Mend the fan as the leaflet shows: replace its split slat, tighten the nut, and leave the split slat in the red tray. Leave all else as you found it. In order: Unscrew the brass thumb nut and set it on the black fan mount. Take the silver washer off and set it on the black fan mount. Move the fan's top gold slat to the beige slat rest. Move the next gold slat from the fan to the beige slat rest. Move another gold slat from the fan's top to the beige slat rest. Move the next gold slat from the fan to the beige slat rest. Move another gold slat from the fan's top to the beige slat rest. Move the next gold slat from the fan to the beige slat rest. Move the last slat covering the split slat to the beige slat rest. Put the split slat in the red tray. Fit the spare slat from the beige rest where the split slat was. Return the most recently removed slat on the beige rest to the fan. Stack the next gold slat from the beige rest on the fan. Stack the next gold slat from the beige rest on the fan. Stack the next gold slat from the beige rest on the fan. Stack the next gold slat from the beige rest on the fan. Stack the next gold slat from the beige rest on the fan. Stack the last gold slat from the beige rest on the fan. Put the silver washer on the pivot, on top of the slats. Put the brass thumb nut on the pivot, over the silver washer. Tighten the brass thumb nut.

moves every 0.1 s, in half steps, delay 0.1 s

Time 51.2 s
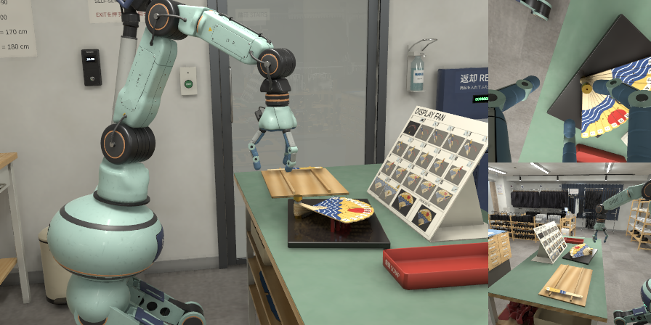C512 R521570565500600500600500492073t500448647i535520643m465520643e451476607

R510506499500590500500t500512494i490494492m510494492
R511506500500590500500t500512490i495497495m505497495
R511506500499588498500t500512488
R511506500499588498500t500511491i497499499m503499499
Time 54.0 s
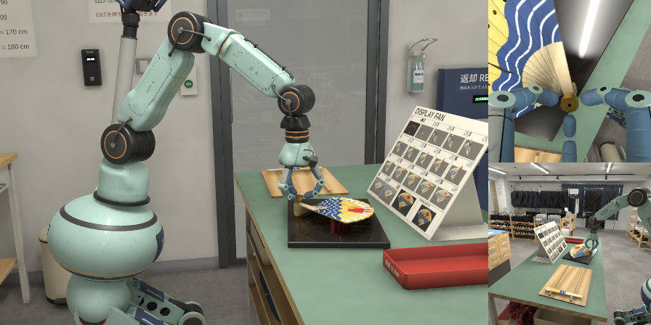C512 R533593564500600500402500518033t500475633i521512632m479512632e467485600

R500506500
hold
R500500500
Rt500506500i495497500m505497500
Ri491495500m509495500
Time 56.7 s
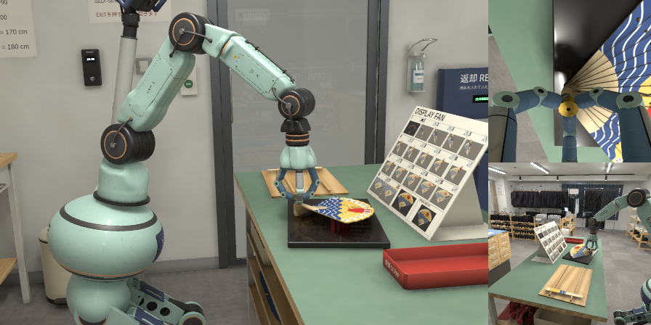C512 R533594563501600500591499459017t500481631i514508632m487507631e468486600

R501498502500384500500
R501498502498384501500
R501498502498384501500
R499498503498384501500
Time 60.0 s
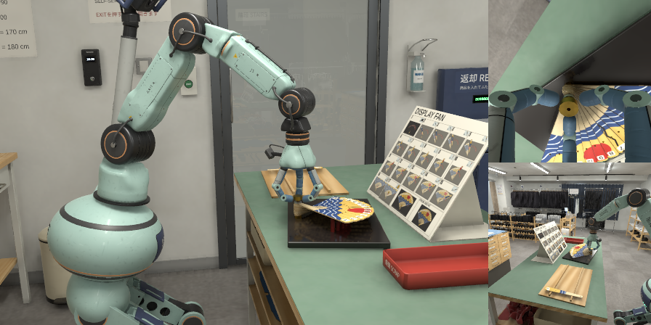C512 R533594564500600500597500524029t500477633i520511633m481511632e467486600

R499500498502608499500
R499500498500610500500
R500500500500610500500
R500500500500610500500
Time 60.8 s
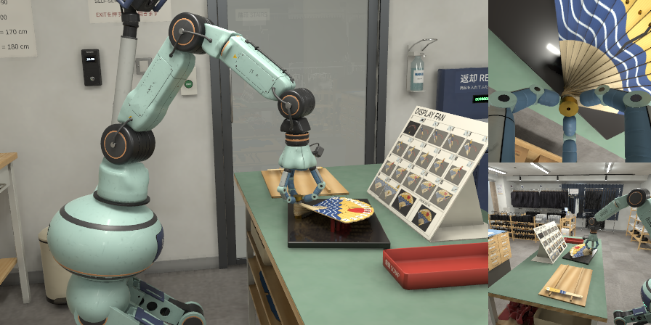C512 R533594563500600500516500401030t500477633i520511633m480511632e467486600

R498500501500610500500
R500500500500608500500
R501500502500610500500
R499500503500608500500
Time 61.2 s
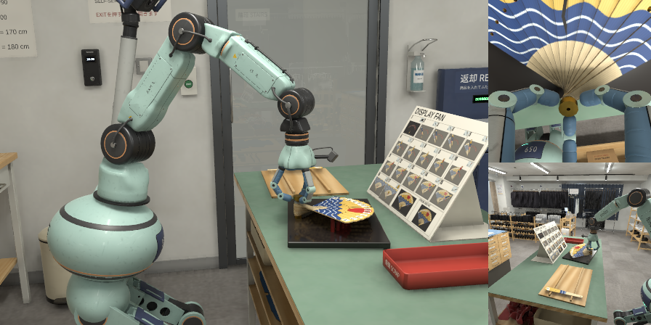C512 R532594563500600500437500422030t500477633i520511633m480511632e467486600

R498500501502608499500
R500500500502610499500
R500500500500610500500
R501500502500602500500
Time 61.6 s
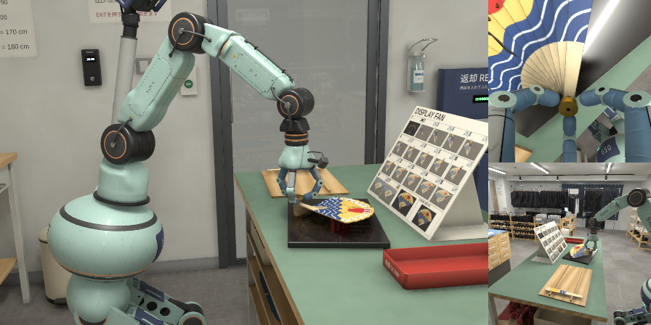C512 R532594564500600500400500504030t500477633i520511633m480511632e467486600

R499500503500562500500
hold
R500500500500504500500
hold
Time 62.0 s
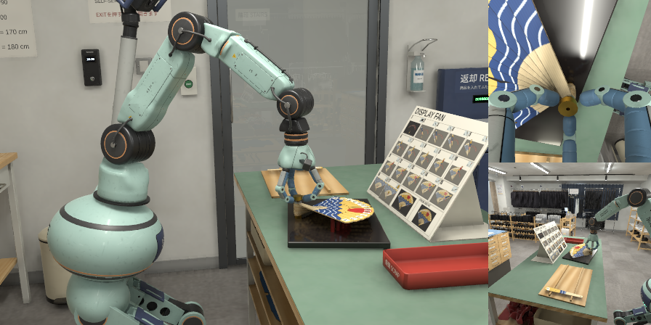C512 R532594564500600500405500531030t500477633i520511633m480511632e467486600

hold
Rt500505500i495498500m504498500
hold
Rt500505500i496497500m504498500
Rt500500499i499499499m501500499
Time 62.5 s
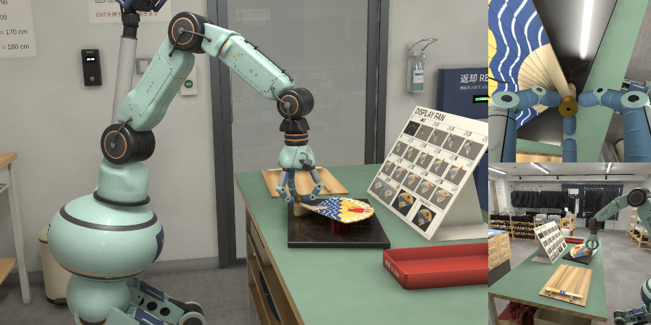C512 R532594564501600500405500532022t500480633i516510633m483510632e467486600

Rt500502498i497498497m503498498
Rt500504496i494496495m506496495
R500500500500492500500t500506496i493496495m507496495
R500498500500452500500t500507497i493496496m507496496
R499498498498412501500t500504498i496498498m504498498
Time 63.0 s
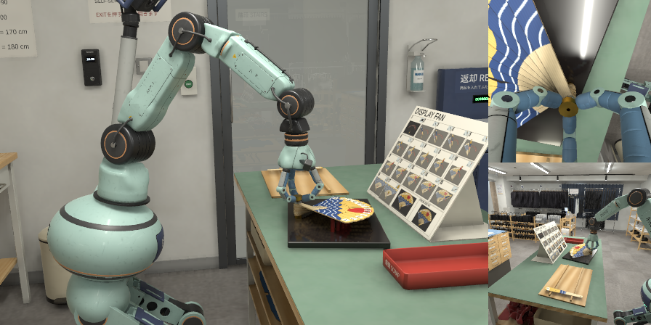C512 R532594564500600500404500530019t500481631i514508631m485508631e467486600

R499498498498394501500t500504498i496497498m504497498
R500498500500390500500t500505498i495496497m506497497
R499500498500388500500t500506497i494496496m507496496
R499500498500388500500i493495496
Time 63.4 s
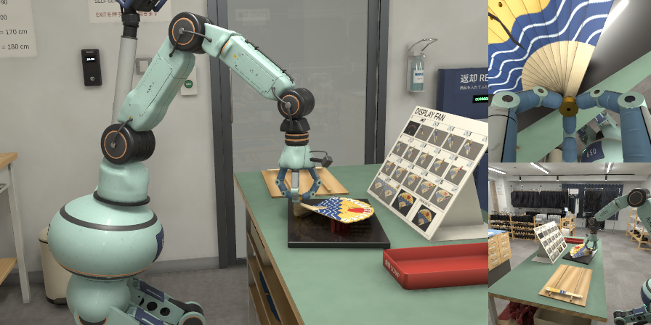C512 R532594564500600500409500458019t500481632i515509632m485508631e467486600

R500498500500390500500
R500498500500388500500
R500500500500388500500
R500500500500390500500
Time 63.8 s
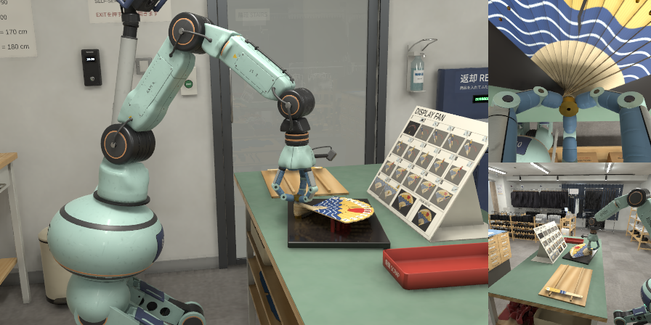C512 R532594563500600500471500404019t500481632i515508632m486508631e467486600

R500500500500390500500
R500500500500390500500
R501500502498392501500
R501500502498390501500
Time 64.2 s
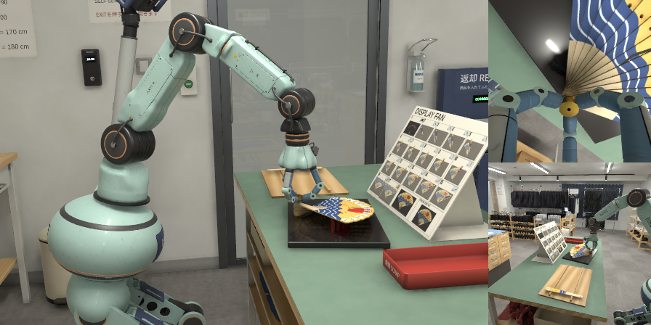C512 R533594563500600500552500415018t500482632i515508632m486509631e467486600

R500498500500390500500
R500500500500390500500
R501500502500388500500
R501500502500390500500
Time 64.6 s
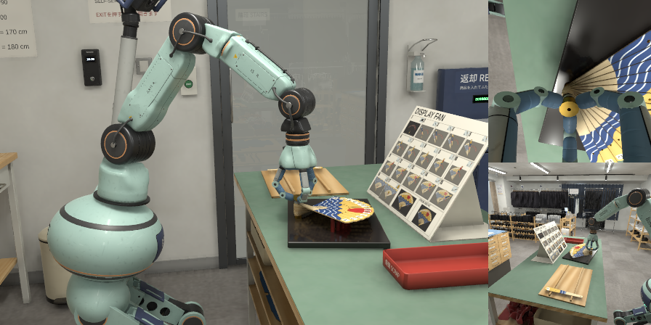C512 R533594564500600500600500492018t500482632i514509632m486509631e468486600

R498500501500390500500
R498500501498388501500
R498500501498388501500
R498500501500388500500
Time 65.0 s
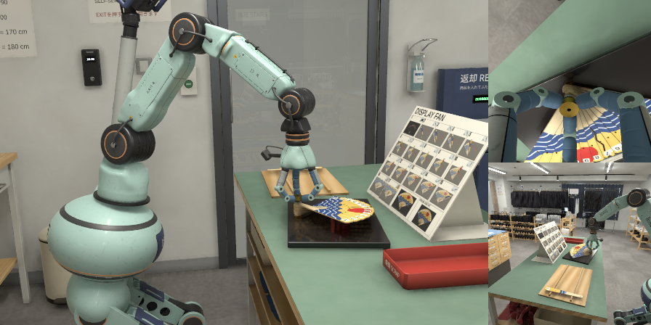C512 R533594564500600500580500560018t500482632i514509632m486509631e467486600

R498500501500390500500
R498500501500388500500
R498500501500390500500
R498500501500390500500
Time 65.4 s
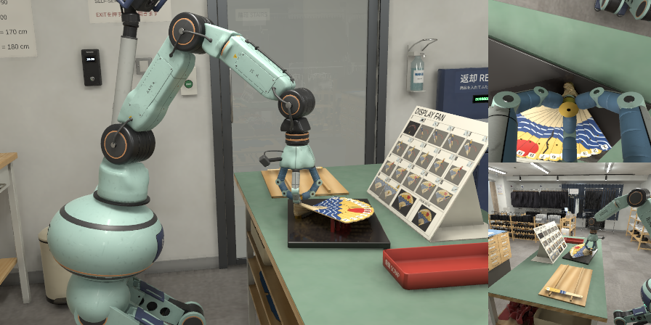C512 R533594564500600500508500600018t500482632i514508632m485508631e467486600

R498500501497390499500
R497500499497396499500
R498500501500436500500
R500500500
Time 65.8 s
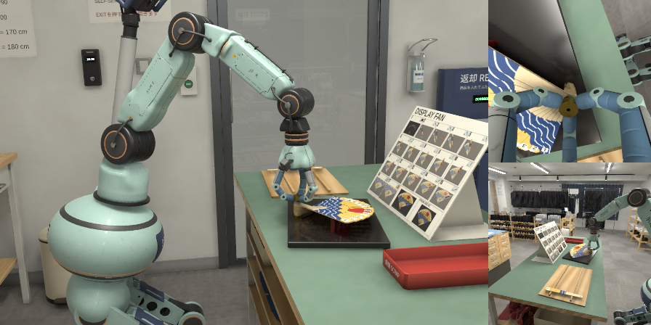C512 R532594564500600500433501574018t500482632i514508632m485508631e467486600

hold
R500500500500500500500t500505498i495497497m506496496
Rt500504498i496497497m504497497
Rt500503499i497498498m503498498
R500500500500506500500t500501499i499499499m501499499
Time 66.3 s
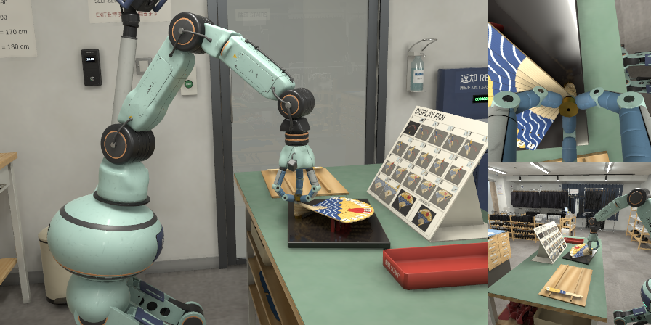C512 R532594564500600500426500567019t500481632i514508632m485508631e467486600

R500500500500518500500t500499500i501500500m499500500
R500500500500554500500t500497500i502501500m498501500
R500500500500590500500t500496500i503502500m497502500
R500500500500608500500
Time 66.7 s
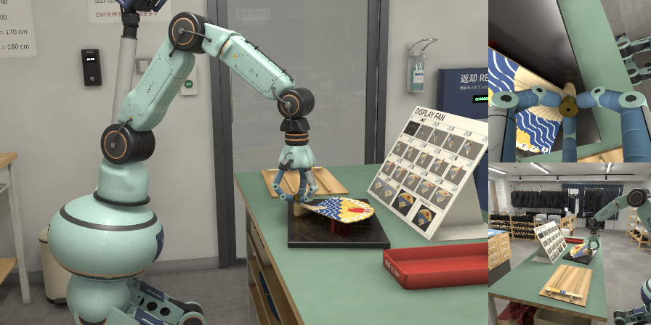C512 R532594564500600500448500585023t500479632i516509632m484509632e467486600

R503500501500610500500t500499500
R503500501500610500500i502501500m499501500
R502500499502610499500m499501500
R500500500502608499500m499501501
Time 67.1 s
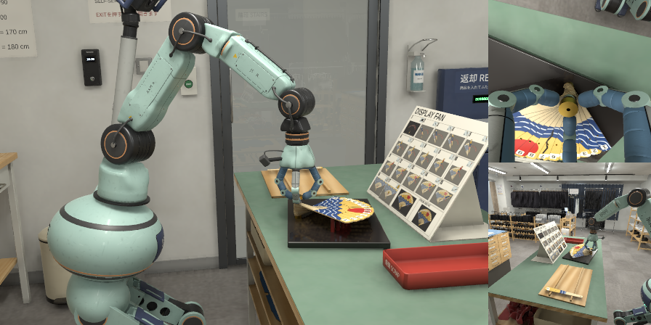C512 R533594564500600500528500596028t500477632i518511632m482511632e467486600

R499500498500610500500
R502500499500610500500
R502500499500608500500m499500500
R499500498502610499500
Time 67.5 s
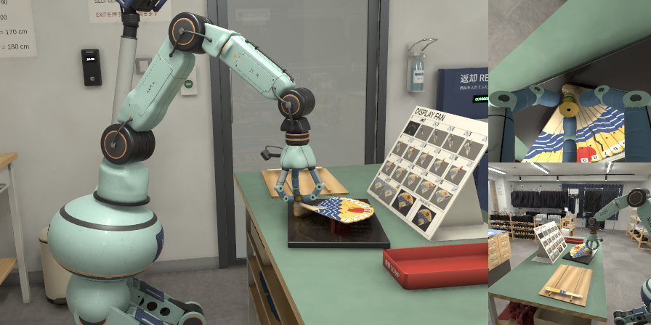C512 R533594564500600500594500535029t500477632i519511632m481512633e467486600

R499500498502610499500
R499500498500610500500
R500500500500608500500
R500500500502608499500
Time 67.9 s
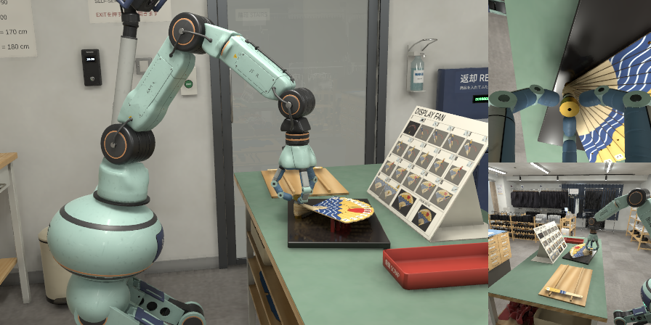C512 R533594563500600500593500464029t500477632i519511632m480511632e467486600

R499500498502610499500
R499500498500608500500
R500500500500610500500
R498500501500610500500
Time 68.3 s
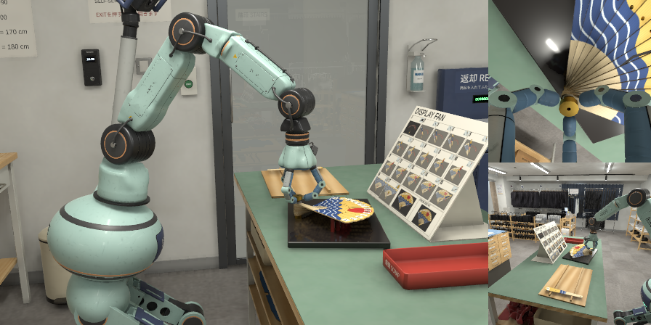C512 R533594563500600500525500403029t500477632i519511632m480511632e467486600

R498500501500608500500
R500500500500608500500
R500500500500608500500
R498500501500608500500
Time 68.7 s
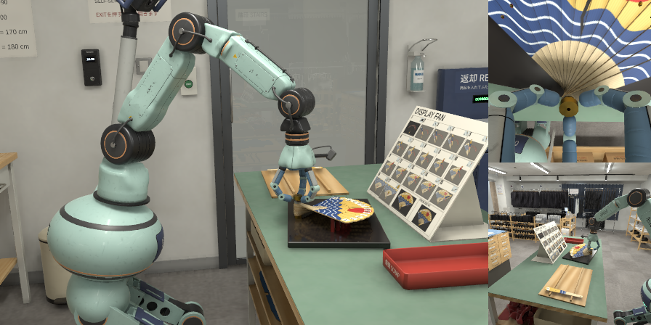C512 R533594563500600500455500411029t500477632i519511632m480511632e467486600

R498500501502608499500
R498500501501610497500
R501500502500608500500
R501500502500608500500
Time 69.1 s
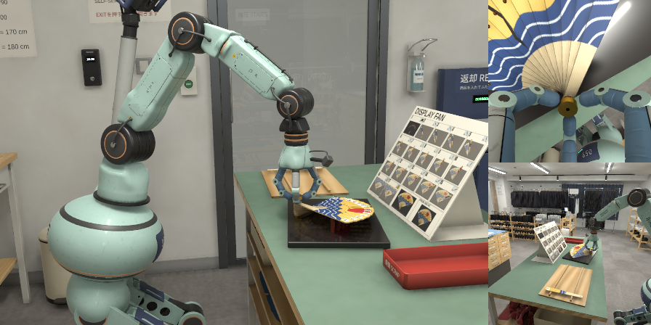C512 R532594564500600500402500482029t500477632i519511632m480511632e467486600

R501500502500604500500
R500500500500564500500
R500500500
hold
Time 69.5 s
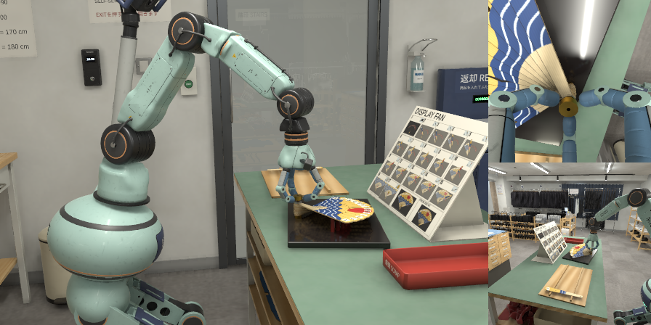C512 R532594564501600500405501531029t500477632i519511632m480511632e467486600

R500500500500500500500
hold
Rt500505500i496498500m504498500
hold
Rt500505500m504498500
Rt500499500i499500500m501500500
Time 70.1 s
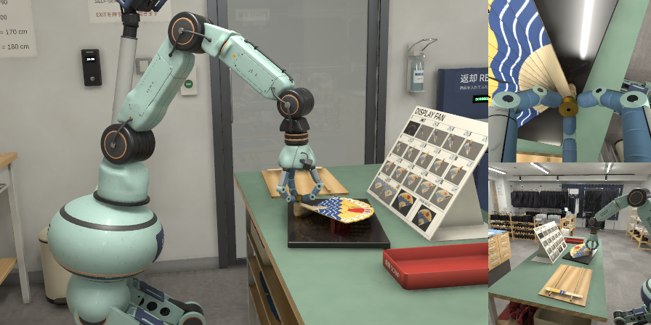C512 R532594564501600500405501531023t500481633i516509632m483510632e467486600

Rt500501498i498499498m503498498
Rt500504497i494497496m506497496
R498500501500492500500t500506496i493496495m507496495
R500500500500454500500
R500500500500412500500t500506497i493496496m507496496
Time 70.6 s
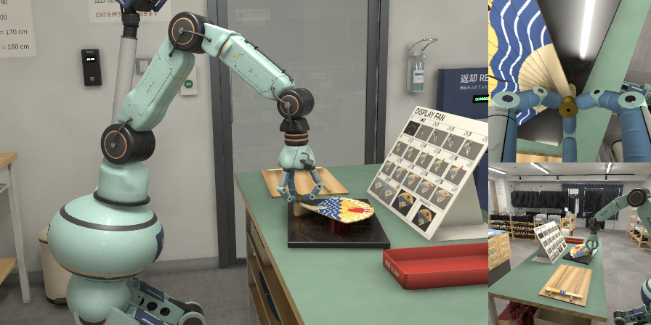C512 R532594564500600500401500517019t500481631i514509631m485508631e467486600

R499498498500392500500
R499498498498392501500
R500500500498392501500
R500500500500388500500
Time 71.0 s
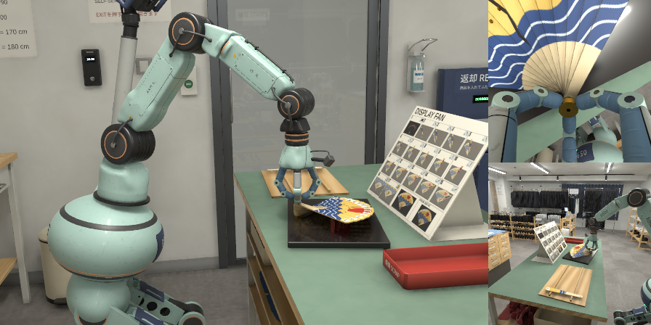C512 R532594563500600500414500449018t500482632i514509631m485508631e467486600

R500500500500388500500
R500500500500390500500
R500498500500390500500
R500500500500390500500
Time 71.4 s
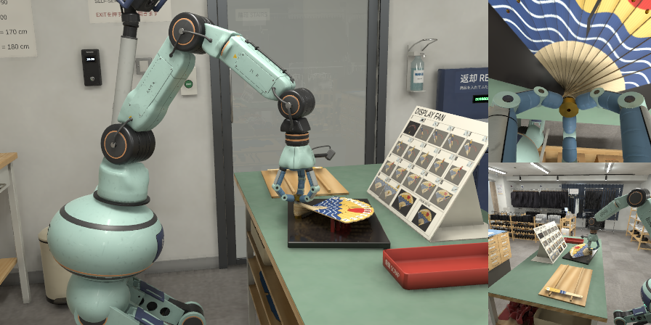C512 R533594563500600500482500402018t500482632i514509631m485508631e467486600

R500500500500390500500
R500500500500390500500
R500500500500390500500
R500500500498390501500
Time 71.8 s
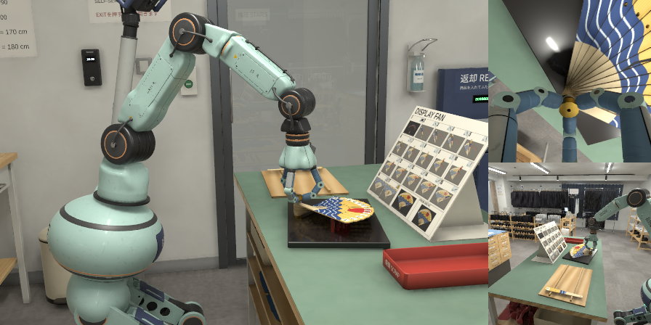C512 R533594563500600500561500421018t500482632i514509631m485508631e468486600

R500500500498390501500
R500500500500390500500i494495496
R500500500500390500500
R500500500500390500500
